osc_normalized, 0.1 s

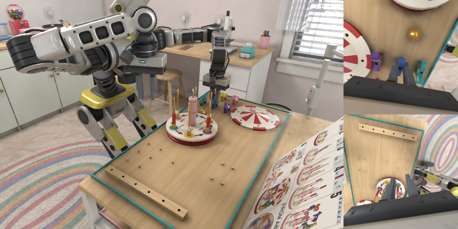R 385 -269 240, 0 0 -100, -93 -38 0, 26. L 415 168 49, 0 0 -100, -100 2 0, 13. Base. Camera 793 -739 527, -49 72 -50, 83 56 0

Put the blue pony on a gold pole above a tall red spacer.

[0.000, 0.000, 0.000, 0.000, 0.000, 0.000, 0.52, 0.000, 0.000, 0.099, 0.000, 0.000, 0.000, 0.84, 0.000, 0.000, 0.000]
